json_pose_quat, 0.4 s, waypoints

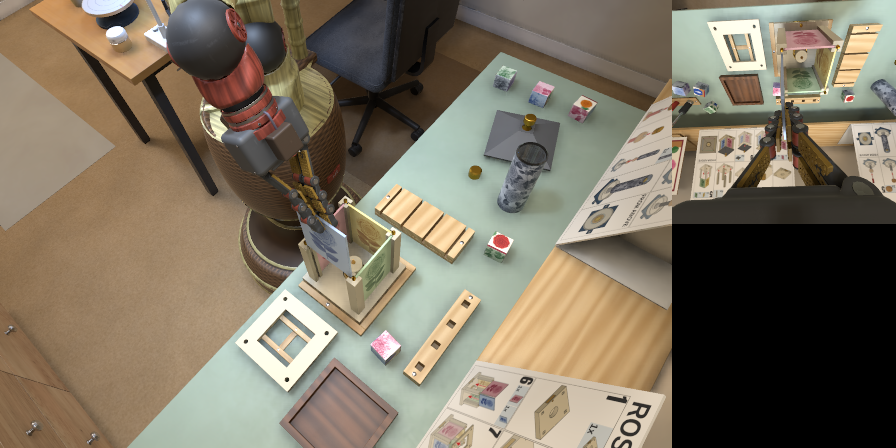R 468 -348 302, 43 -5 -90, 10 99 0, 3. Camera 723 -582 848, -35 38 -86, 82 57 -9
{"arm": {"position": [0.468, -0.348, 0.302], "rotation": [0.222, 0.051, 0.974, -0.012], "gripper": 0.003}}

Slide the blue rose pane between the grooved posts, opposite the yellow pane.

{"arm": {"position": [0.468, -0.347, 0.292], "gripper": 0.000}}
